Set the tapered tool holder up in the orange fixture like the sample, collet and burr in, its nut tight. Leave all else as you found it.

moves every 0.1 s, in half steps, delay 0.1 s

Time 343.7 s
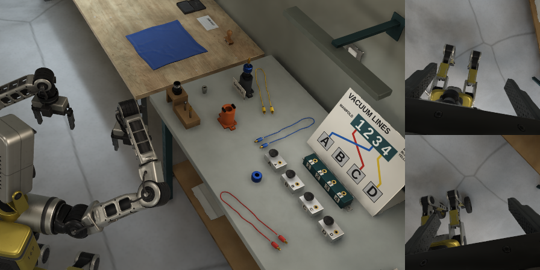C549 R451829521500600500598500481110e474807461 L382813537500600500598500481110e319792527

hold
R500496500 L500496500
R500488500e500488500 L500488500e500488500
R500476500e500476500 L500476500e498474501
R500466500e502464499 L500466500e498464501
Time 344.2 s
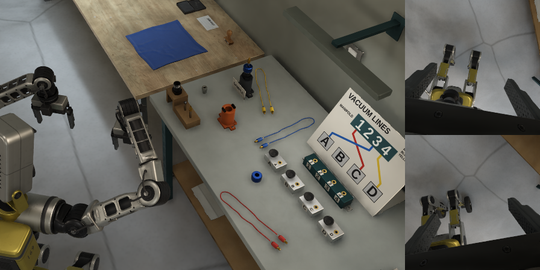C549 R451825521500600500598500481110e474804461 L382810537500600500598500481110e319789527

R500458500e500458500 L500458500e500460500
R500448500e497454503 L500450500e505456496
R500450500e497454503 L500450500e503456495
R500458500e500458500 L500456500e502458499
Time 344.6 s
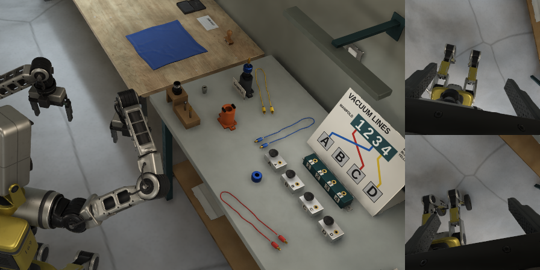C549 R451815521500600500598500481110e473794461 L382799537500600500598500481110e320779526

R500460500e500460500 L500460500e500460500
R500460500e500460500 L500460500e500460500
R500458500e500460500 L500460500e500460500
R500462500e500460500 L500462500e498460501
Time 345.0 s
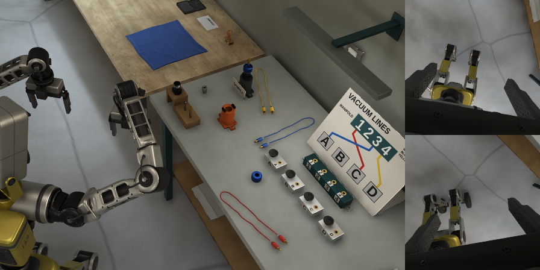C549 R451806521500600500598500481110e473785461 L382790537500600500598500481110e320770526

R500462500e500460500 L500462500e498460501
R500460500e500460500 L500462500e500460500
R500460500e500462500 L500462500e500462500
R500464500e500462500 L500462500e500462500
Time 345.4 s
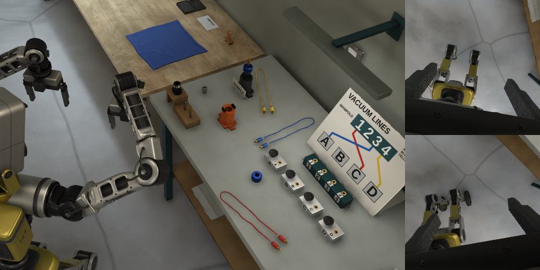C549 R451798521500600500598500481110e473779461 L382783537500600500598500481110e319763526

R500464500e500462500 L500460500e500462500
R500460500e500462500 L500460500e500460500
R500460500e500460500 L500460500e500460500
R500464500e502462499 L500464500e500462503
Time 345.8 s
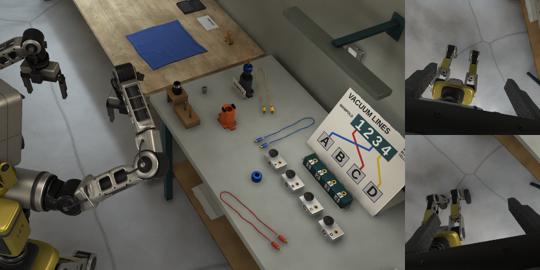C549 R451789521500600500598500481110e473770461 L382774537500600500598500481110e320755526

R500470500e503466497 L500472500e497464505
R500482500e503476497 L500482500e494472505
R500494500
R500498500
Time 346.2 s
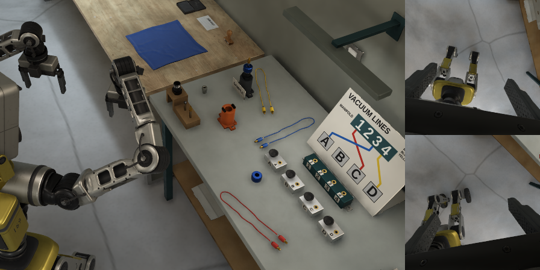C549 R450784521500600500598500481110e474763461 L382768537500600500598500481110e319747527

hold
hold
L500498500
B501500499
B505500492
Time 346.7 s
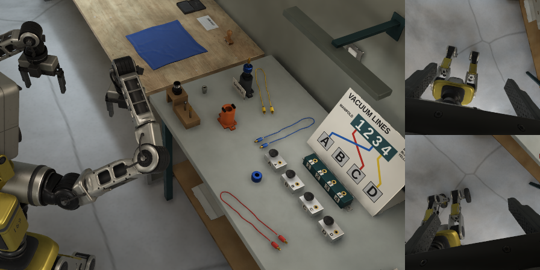C549 R451784521500600500598500481110e474763461 L382768537500600500598500481110e319747527

B513500480
B523499467
R503502503 B532499456
R504502502 L504502502 B539498446
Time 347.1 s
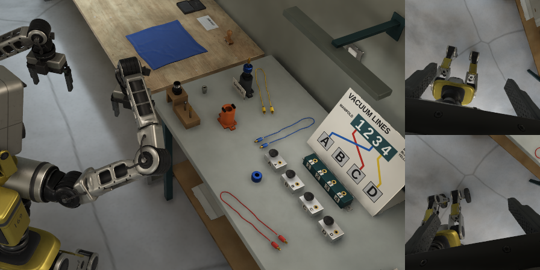C549 R457784520500600500597500474110e475762460 L389768541500600500596500474110e324747534

L503500500 B544498437
R501500499 B547497431
B550496428
B551496427
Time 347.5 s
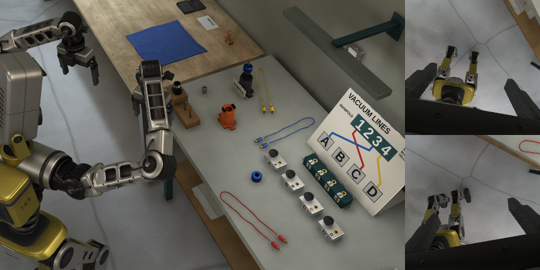C549 R473784517500600500589500455110e479763455 L411768552500600500589500455110e345747556

B550497427
B547497431
B543497437
B538498445
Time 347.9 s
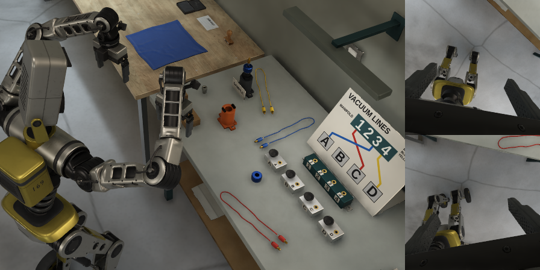C549 R492784510500600500576500435110e483763447 L440768558500600500576500435110e381747580

B531499455
B523499467
B514499480
R498498499 L498500499 B506500491
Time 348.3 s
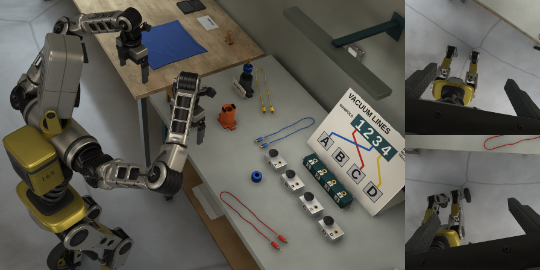C549 R500784505500600500568500427110e484763443 L454768559500600500568500427110e397747587

R498498501 B507500495
B517500491
R503502503 L503500503 B531500484
B543500477
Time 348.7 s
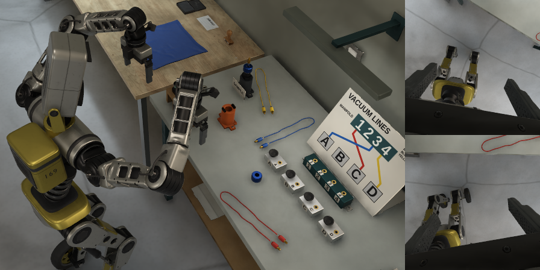C549 R502783506501600500567500426110e485762444 L458768560500600500567500426110e400747590

B552499472
B558498469
B561498467
B561498467
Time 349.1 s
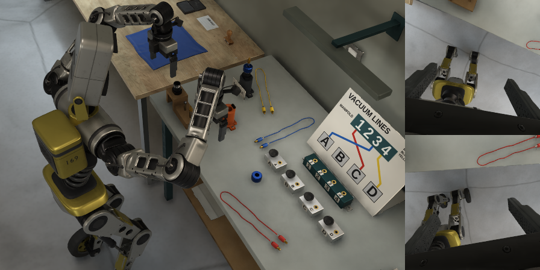C549 R520784511500600500560500420110e496763450 L480768569500600500560500420110e423747602

R500500498 B559498468
B554498471
B546499475
B535500480
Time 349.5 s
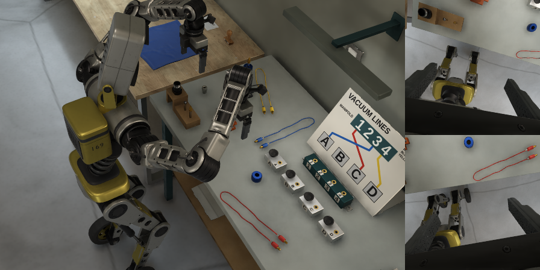C549 R540784514500600500552500415110e509763456 L505768576500600500552500415110e452747615

R496498500 B523500486
R496498500 B511500494
hold
hold
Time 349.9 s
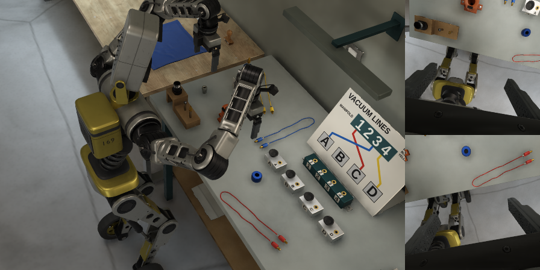C549 R546784515500600500549500413110e515763459 L514768578500600500549500413110e465747619

hold
hold
hold
hold
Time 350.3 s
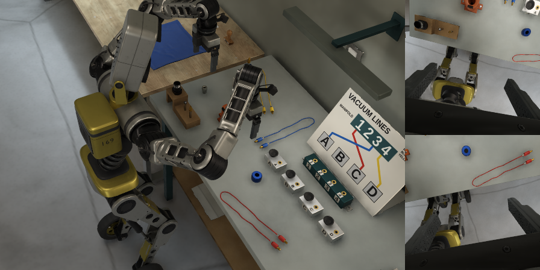C549 R546784515500600500549500413110e515763459 L513768578500600500549500413110e465747619

hold
E510512
E532539
E558571
E577596
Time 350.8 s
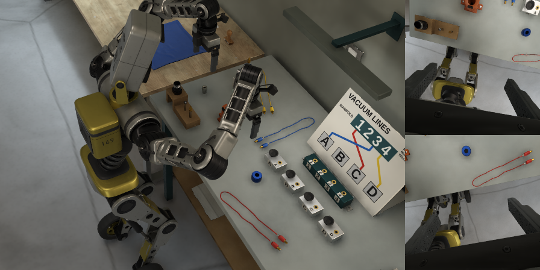C549 R546784515500600500549500413110e515763459 L514768578500600500549500413110e465747619

E582602
E570586
E544555
hold
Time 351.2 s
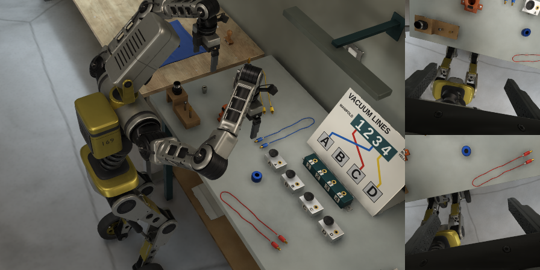C549 R546784515500600500549500413110e515763459 L514768578500600500549500413110e465747619

hold
hold
hold
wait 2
R507522504500498500460e513518497 L504522518500500500460e491498518
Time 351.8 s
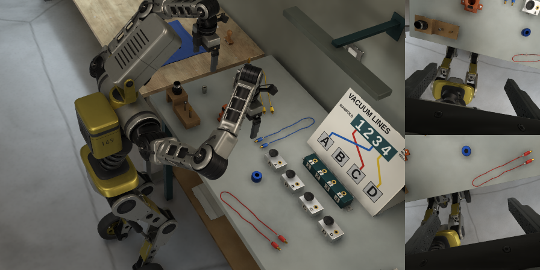C549 R546784515500600500549500413110e515763459 L514768578500600500549500413110e465747619

R516548508500498500460e527538496 L510546537500500500460e481496537
R522572514500498500464e528544494 L515564555500500500460e480504553
R526586516500496500500 L512574565500500500489e485518564
R528590515500496500500 L503580569e485528573
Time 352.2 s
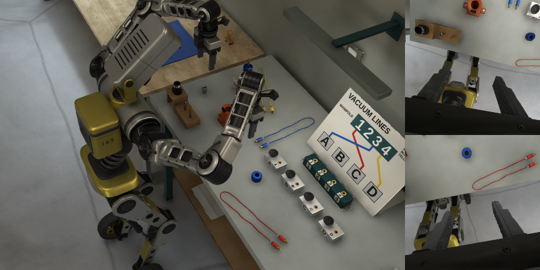C549 R549793517500600500550500414063e520769458 L515777585500600500549500413065e462747627

R528592515500496500500 L496582568e482532574
R528592516500494500500 L488582568e477534571
R528592516 L478582565e469536569
R528592515501496498500 L468580562e463536567
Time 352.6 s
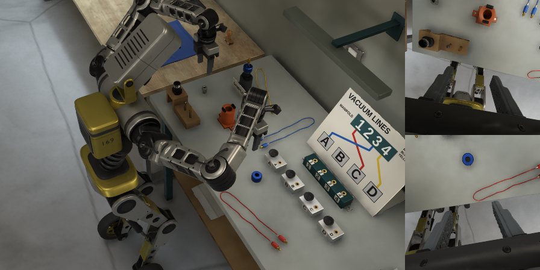C549 R555814520500600500554500416063e523775458 L515796600500600500549500413060e458754643

R528592515501494498500e520532508 L462578561e458536564
R528590516e526540511 L454576559
R528590516500496500500e524536515 L448574557e451548560
R528590515500496500500 L447574556e447550556
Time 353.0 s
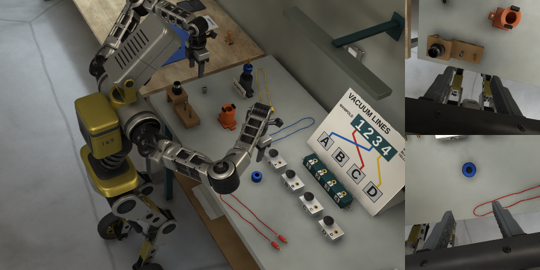C549 R562837524500600500557500418063e529784461 L505816616500600500549500413060e445765661

R528590515500496500500 L447574556
R528590516501496498500 L447572556
R526586516501496498500e522530523 L450568553
R521568511e518530518 L460556542
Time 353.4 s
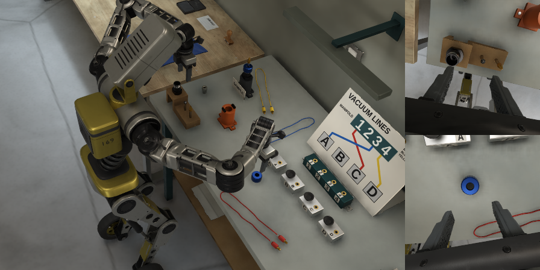C549 R568858528500600499559500420063e535789467 L493832628500600500549500413060e432776670

R514546507500498500500 L471540530
R507522504 L485520515
L495506504
hold
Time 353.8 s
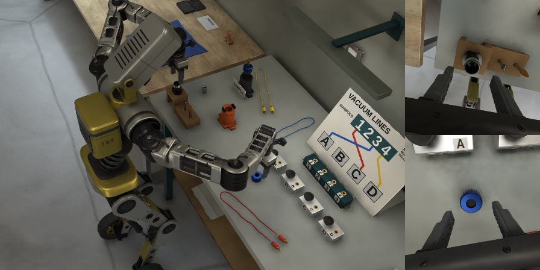C549 R571866529500600499560500420063e536792469 L487839633500600500549500413060e427780673

R500500500
L500502500500500500492
L501520503
L501538503
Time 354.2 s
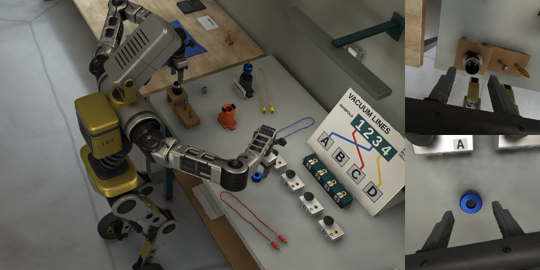C549 R571866529500600500560500420063e536792469 L487841633500600500549500413052e427780673

L502548501
L500552500
L500546500e505512503
L500536500
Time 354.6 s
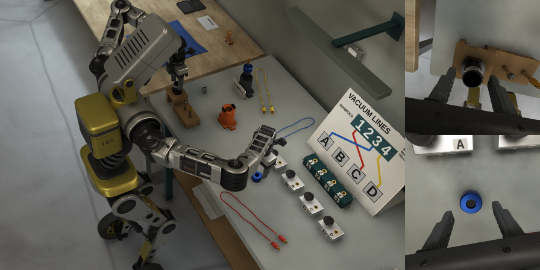C549 R571866529500600499560500420063e536792469 L488852634500600500549500413052e429784674

L500518500
hold
L500500500
L500500500500500500460
L500500500500500500460
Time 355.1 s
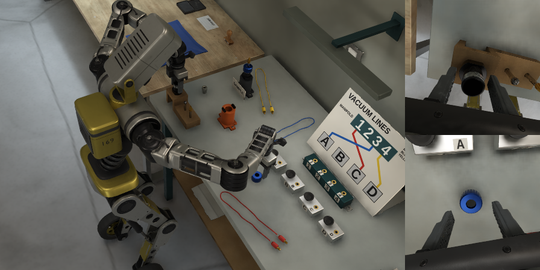C549 R571866529500600499560500420063e536792469 L488854634500600500549500413052e429785674

L500500500500500500463
hold
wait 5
L500474500
L500446500
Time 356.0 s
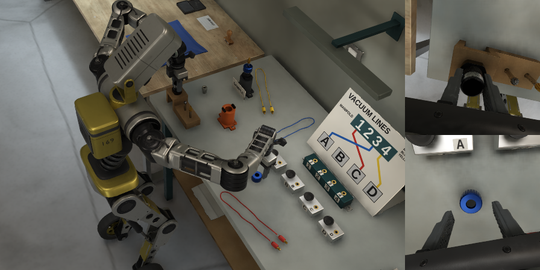C549 R571866529500600499560500420063e536792469 L487854634500600500549500413031e429785674

L500420500
L503404499e489462490
L512400495e503456486
L525410486e521458481
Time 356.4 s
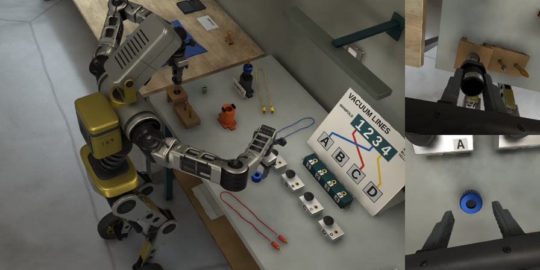C549 R571866529500600499560500420063e536792469 L488836634500600500549500413031e427779672

L553442476500498500500e553464476
L579472464e580472467
L590488456500498500500e590480461
L590492456e588486455
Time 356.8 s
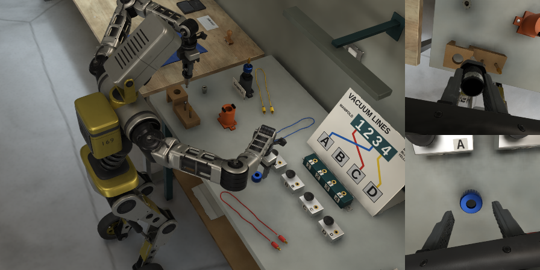C549 R571866529500600499560500420063e536792469 L501825627499600500550500413031e438771667

R500498500 L590496456501498498500e584490451
L592500457e581498447
L592502457499496497500e579504444
L591506459e577510438
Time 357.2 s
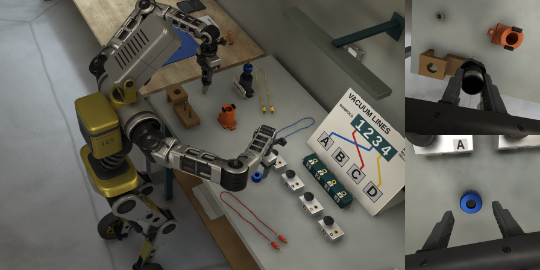C549 R571866529500600499560500420063e536792469 L521825618499600500551500414030e457770656

L588512460500498500500e572516434
L583516462e567520431
L567516470501498498500
L547512479
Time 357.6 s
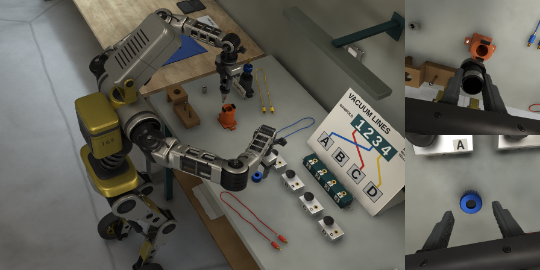C549 R571866529500600499560500420063e536792469 L542828608499600500553500415030e476774638

L522504491
hold
hold
hold
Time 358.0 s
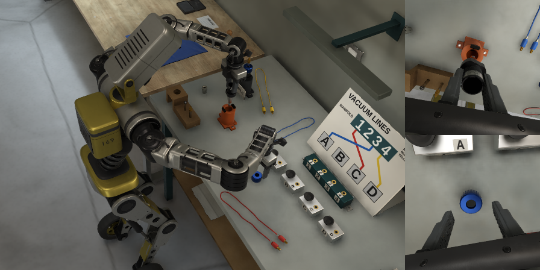C549 R571866529500600499560500420063e536792469 L544829607500600500553500415030e478775636

hold
L500504500500492500500
L500514500500482500500
L500528500500476500500
L499540502500474500500
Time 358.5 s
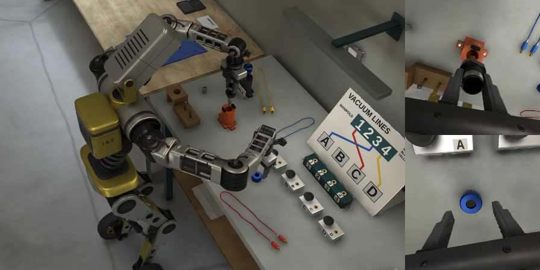C549 R571866529500600499560500420063e536792469 L545831607500600500559500419030e478776636

L499560502500482500500
L500572500
L498560499
L500540500
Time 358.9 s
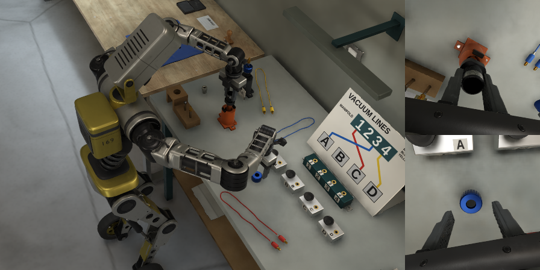C549 R571866529500600499560500420063e536792469 L545844607500600500569500428030e480782638

L500530500
L498524499
L502514501
L502506501
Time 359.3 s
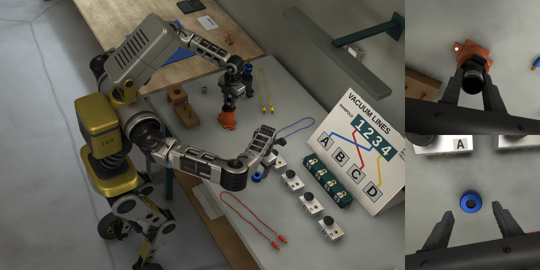C549 R571866529500600500560500420063e536792469 L544852607500600500569500427030e480785638

hold
hold
L502508501500500500516
hold
hold
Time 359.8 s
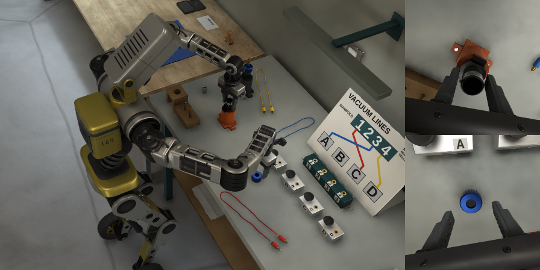C549 R571866529500600499560500420063e536792469 L545853607500600500569500427046e480786638

hold
L498486499
L500464500
L496442507
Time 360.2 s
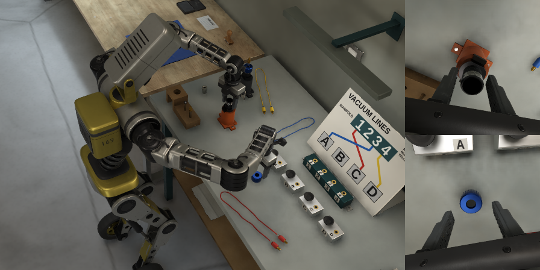C549 R571866529500600499560500420063e536792469 L544849607500600500569500427046e480784638

L491428518500502500500e480458508
L480446539500506500500
L464490565500510500500
L458516582500512500500
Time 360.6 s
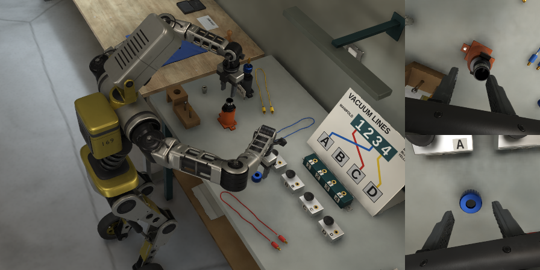C549 R571866529500600500560500420063e536792469 L540839616500600500566500424046e474778645

L455516587500514500500
L453512586500514500500
L453516586500512500500
L457532579501512503500e448510543
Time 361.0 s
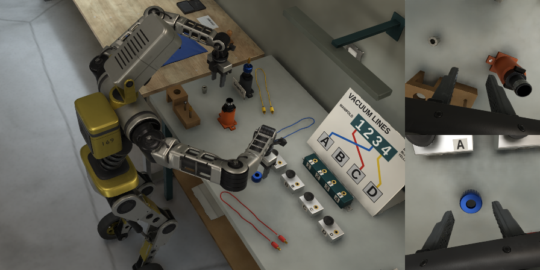C549 R571866529500600500560500420063e536792469 L531842633501600500558499419046e464780655

L462552570501510503500
L469566560500508500500
L472574553500508500500
L477566544500506500500
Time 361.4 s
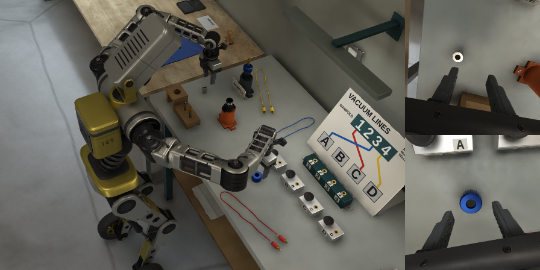C549 R571866529500600500560500420063e536792469 L523855648500600500552500415046e455784664

L482552531500504500500
L488532519
L496512507502502501500
hold
